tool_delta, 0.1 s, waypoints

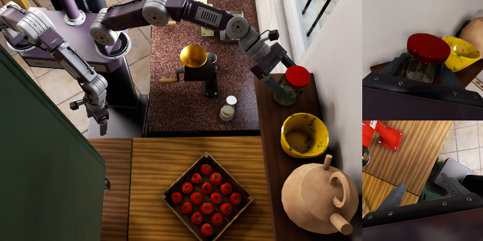R -354 1169 467, -21 96 -15, -61 -1 79, 90. L 355 841 457, 71 34 -61, -65 -1 -76, 79. Camera 1403, 0 92 38, 100 0 0

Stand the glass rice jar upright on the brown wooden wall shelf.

R500499501500500498500 L500500499500500500526
